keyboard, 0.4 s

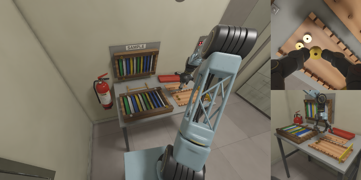R 454 674 723, 1 100 2, 57 -2 82, 20, tips 0 -23 175, 30 95 176, 0 20 177, -30 97 176. Base. Camera 796, 0 70 71, 100 0 0

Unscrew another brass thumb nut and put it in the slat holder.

> d29 f27 s5 e30 x15
